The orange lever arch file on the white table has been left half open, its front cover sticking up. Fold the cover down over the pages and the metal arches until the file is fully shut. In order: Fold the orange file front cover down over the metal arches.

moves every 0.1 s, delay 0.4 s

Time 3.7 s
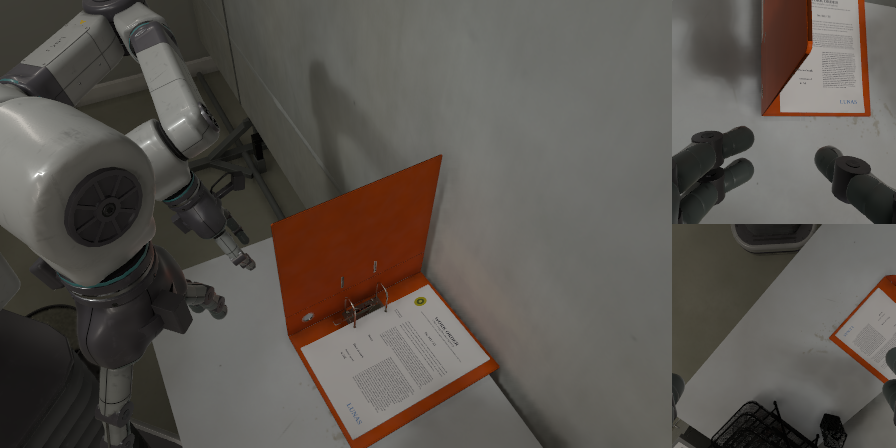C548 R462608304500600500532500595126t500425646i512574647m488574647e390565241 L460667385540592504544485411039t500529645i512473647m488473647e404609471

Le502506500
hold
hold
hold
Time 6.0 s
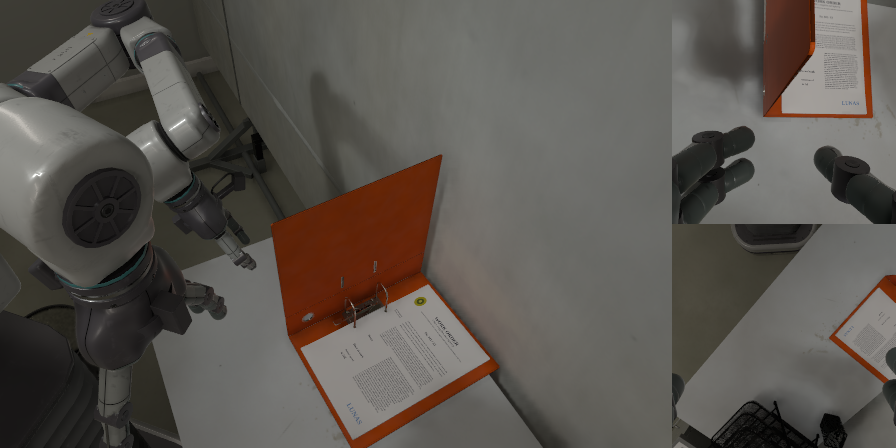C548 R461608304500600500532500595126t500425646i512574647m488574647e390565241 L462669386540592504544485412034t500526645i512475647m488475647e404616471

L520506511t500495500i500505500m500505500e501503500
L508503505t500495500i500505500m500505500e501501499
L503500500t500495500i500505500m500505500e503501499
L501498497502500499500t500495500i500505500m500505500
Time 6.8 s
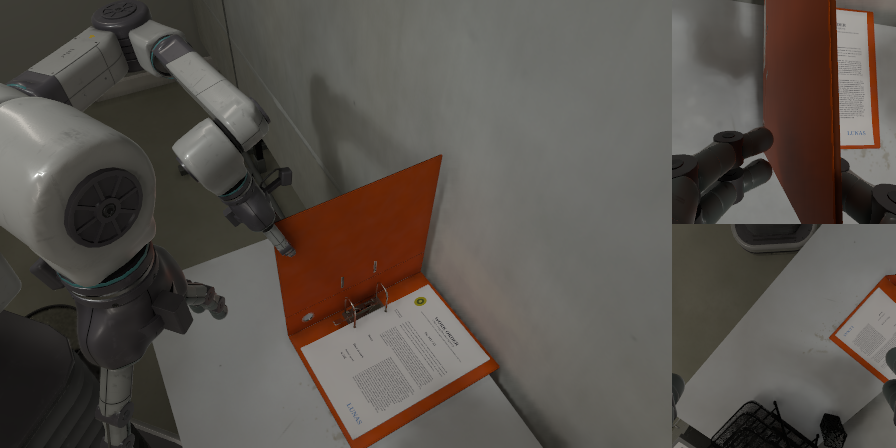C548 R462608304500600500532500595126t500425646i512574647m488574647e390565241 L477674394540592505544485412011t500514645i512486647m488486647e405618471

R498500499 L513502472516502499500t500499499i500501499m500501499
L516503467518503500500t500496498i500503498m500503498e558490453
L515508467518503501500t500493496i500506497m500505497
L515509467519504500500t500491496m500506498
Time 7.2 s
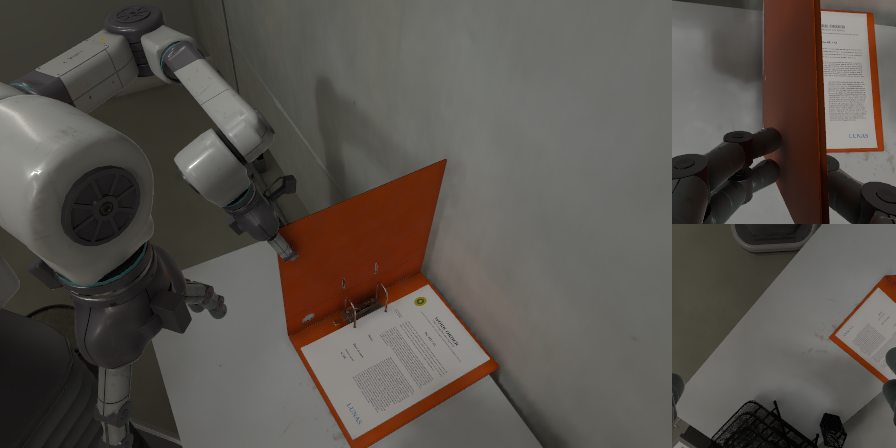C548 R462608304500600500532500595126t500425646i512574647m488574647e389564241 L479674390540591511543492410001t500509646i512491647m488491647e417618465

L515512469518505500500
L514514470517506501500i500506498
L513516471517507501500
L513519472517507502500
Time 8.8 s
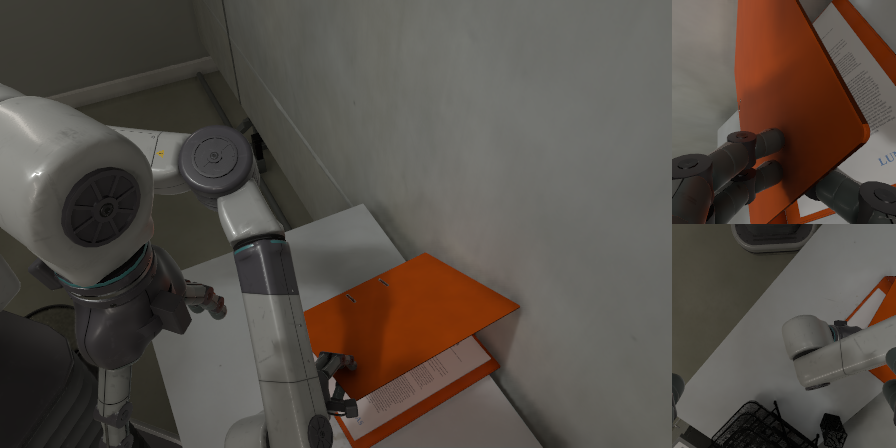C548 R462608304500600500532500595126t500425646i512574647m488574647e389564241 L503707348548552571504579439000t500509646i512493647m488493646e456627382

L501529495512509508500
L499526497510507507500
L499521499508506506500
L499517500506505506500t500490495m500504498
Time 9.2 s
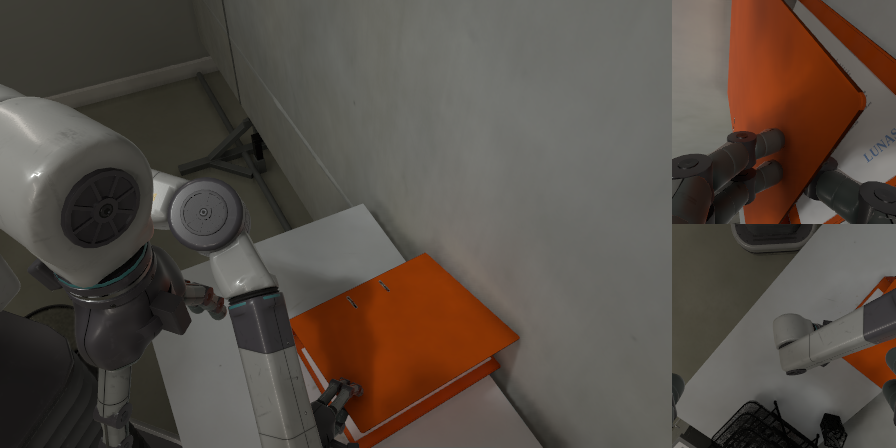C548 R461608304500600500532500595126t500425646i512574647m488574647e389564241 L505721344552543574487590458000t500509646i512492647m488493646e452638370

L499513500505505505500
L498510501504504504500
L498506500
hold
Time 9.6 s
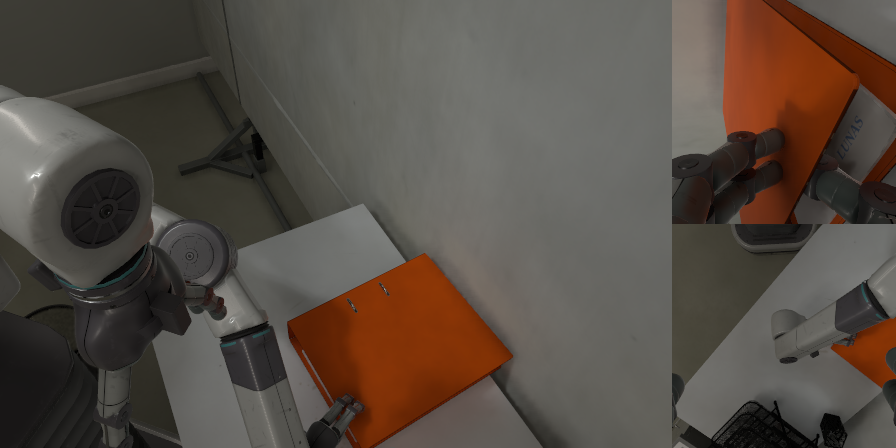C548 R462608304500600500532500595126t500425646i512574647m488574647e389564241 L506732343555537575474593474000t500509646i512493647m488493646e448646363

hold
hold
L499500500t500494497i500504498m500503499
L499501500t500498500i500501500m500501500
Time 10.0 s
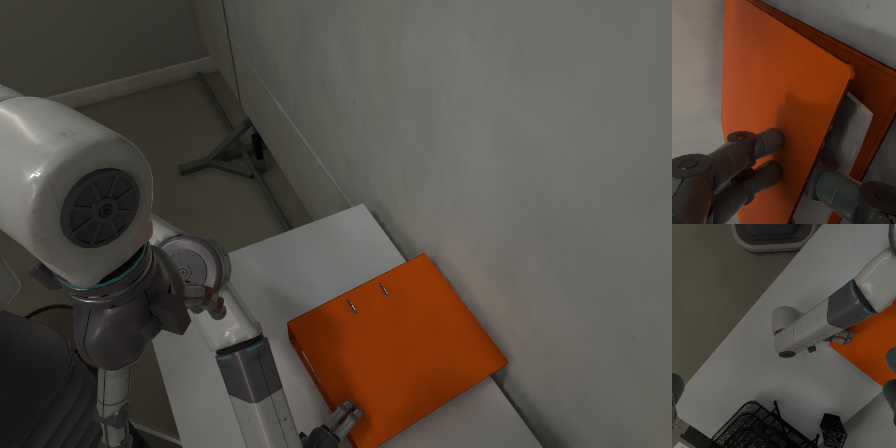C548 R461608304500600500532500595126t500425646i512574647m488574647e389564241 L506736344557536574469593479000t500509646i512492647m488492646e446649362

L497500499t500501500i500499500m500499500
L496499498t500501500i500499500m500499500
L492499496t500502500i500498500m500498500
L487499494500500501500t500503499i500498499m500498499
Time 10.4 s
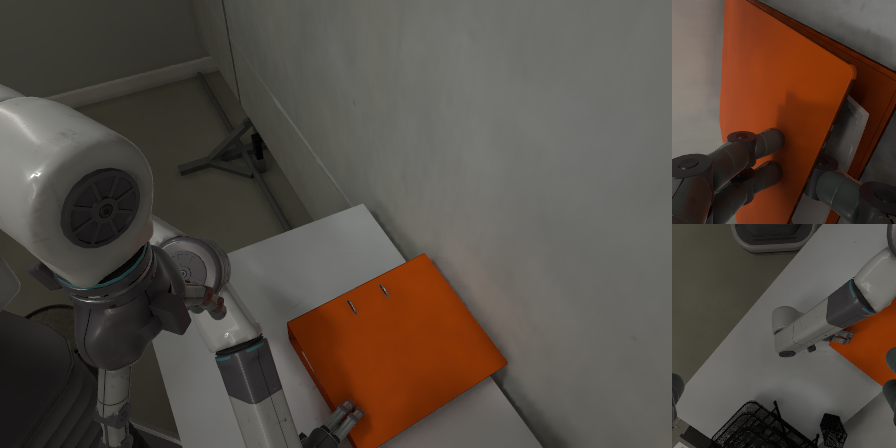C548 R461608304500600500532500595126t500425646i512574647m488574647e389564241 L506737344557536574469593479001t500510646i512492647m488492646e446649362

L478497489499501501500t500507499i500493499m500493499
L471493485498501502500t500512500i500486499m500486500
L466485482496503504500t500511500i500488500m500488501
L466475483494504507500t500507500m500493501
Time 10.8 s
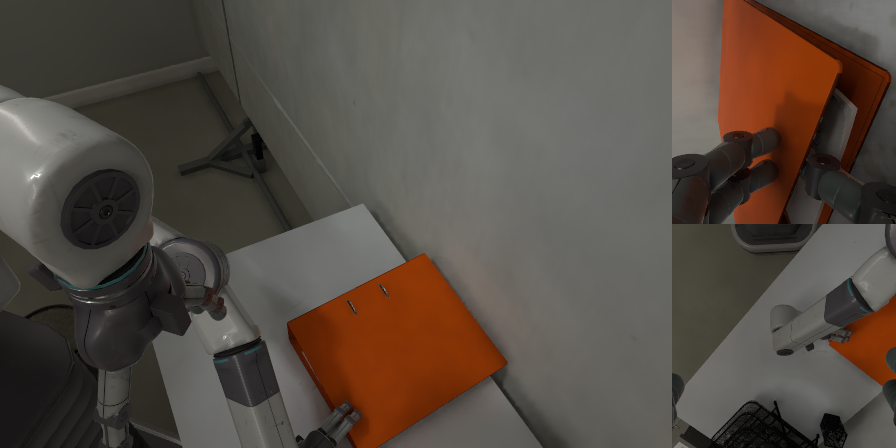C548 R462608304500600500532500595126t500425646i512574647m488574647e389564241 L503737342557536574468592479006t500512646i512489647m488489646e446649361

L473464487493505509500
L481455491492506510500
L489451496491506509500
L494451498492505509500
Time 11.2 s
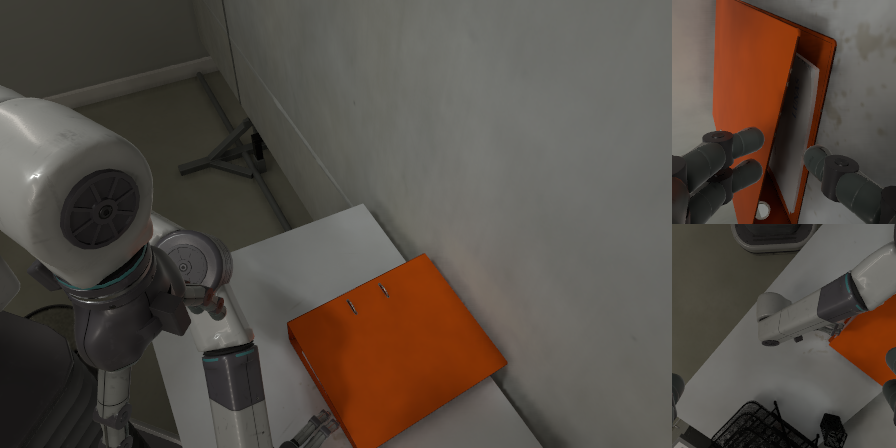C548 R461608303500600500532500595126t500425646i512574647m488574647e389564241 L490732334557544569462589475029t500524646i512477646m488477646e449642363

L497457500494504507500
L498466500496503505500i500501500
L499482501498501503500
L499492500
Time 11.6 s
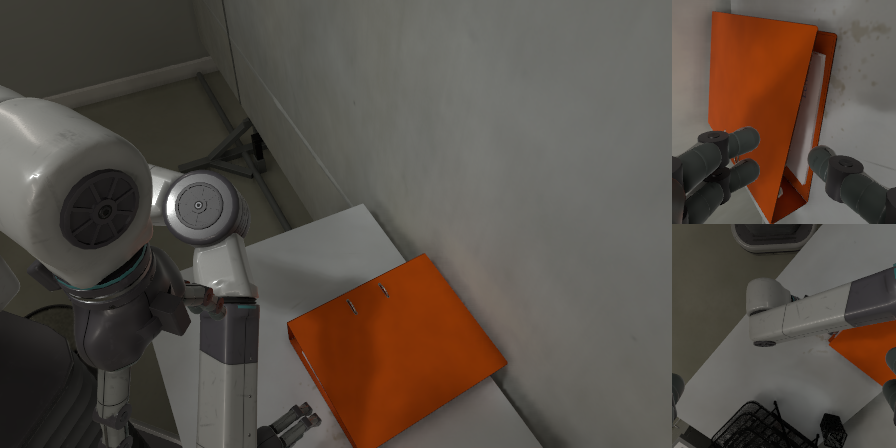C548 R461608304500600500532500595126t500425646i512574647m488574647e389564241 L484713331556560557448579469031t500524645i512476646m488477647e456625375

L499498500500500500500
hold
hold
hold
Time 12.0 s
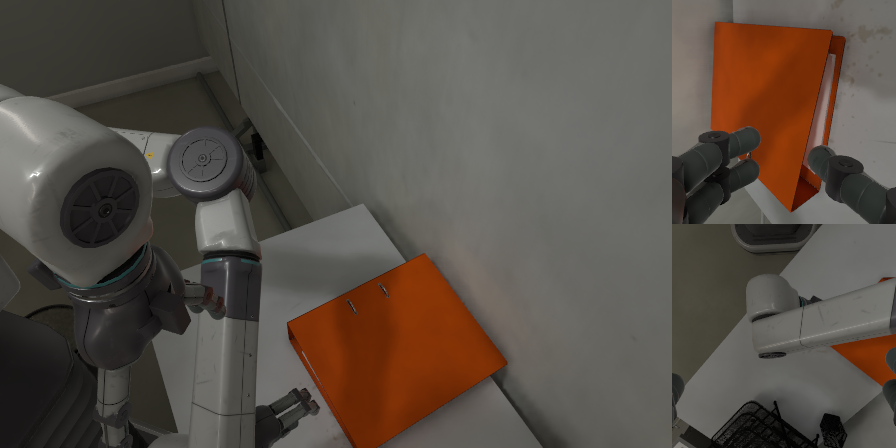C548 R461608304500600500532500595126t500425646i512574647m488574647e389564241 L484704331555565553443575467030t500524645i512477646m488477647e457619381

hold
hold
hold
hold
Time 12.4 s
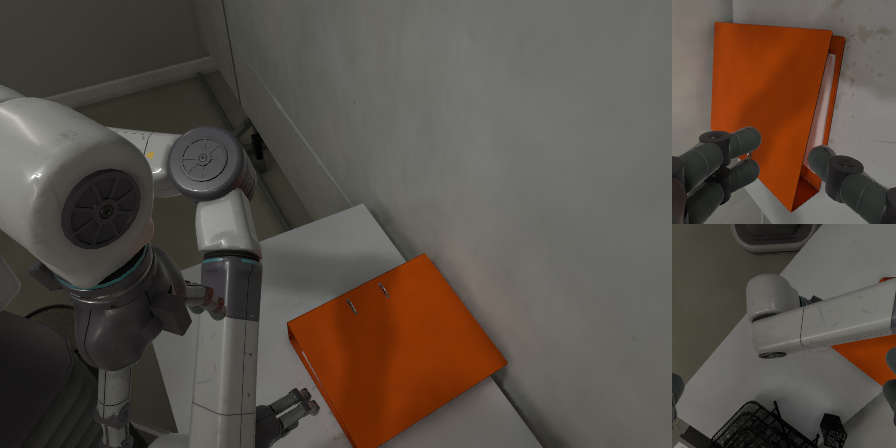C548 R461608304500600500532500595126t500425646i512574647m488574647e389564241 L484704331555565553443575467030t500524645i512477646m488477647e457619381

hold
hold
hold
hold
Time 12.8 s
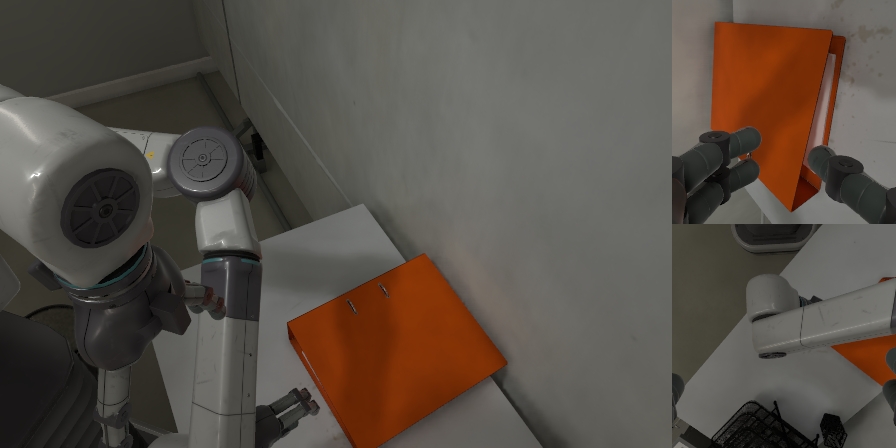C548 R461608304500600500532500595126t500425646i512574647m488574647e389564241 L484705331555565553443575467030t500524645i512477646m488477647e457619381

done
